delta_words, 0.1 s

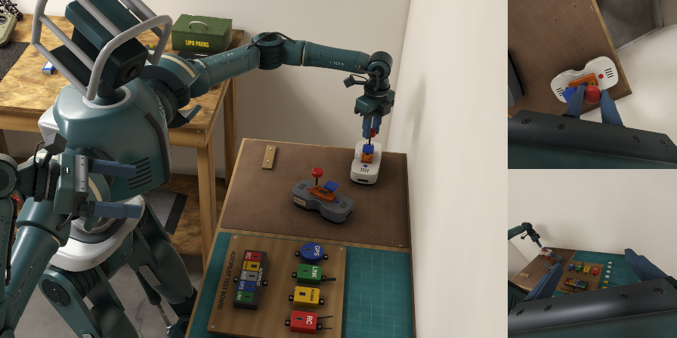R -199 701 850, 94 29 19, 22 -8 -97, 110. L 338 1044 1531, 1 100 0, 76 0 65, 28. Base. Camera 1162, 1 61 79, 100 -1 0

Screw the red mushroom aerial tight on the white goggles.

R right 0 L down 7 cw 12 close 6 B500500500
